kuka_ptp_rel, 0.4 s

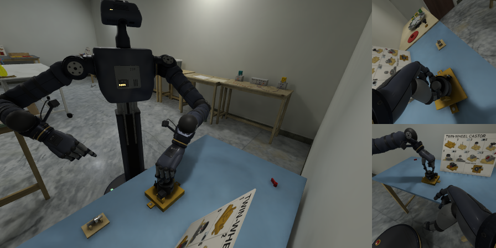R joints 1 63 -10 119 98 -58 4, 395 -213 146, -31 53 -79, 87 50 0, 45, tips 15 5 124, 15 88 125, 6 43 74, -10 40 66, -21 39 59. L joints 52 23 -53 82 65 -66 -22, 589 46 85, 0 1 -100, -45 89 1, 17, tips 15 -24 124, 15 -70 125, 7 -43 69, -10 -41 61, -22 -39 55. Torso joints 738. Base. Camera 1045 -106 549, -81 40 -44, 42 91 5

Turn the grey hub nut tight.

L: PTP_REL {A1 -5.35, A2 -3.33, A3 0.03, A4 11.00, A5 -35.85, A6 -10.13, A7 53.35}
L: GRIP(18.2)
L: SET_middle({middle_x 0.0, middle_y -0.3, middle_z 2.7})
L: SET_ring({ring_x 0.0, ring_y 0.1, ring_z 1.4})
L: SET_little({little_x -0.2, little_y 0.1, little_z 1.4})
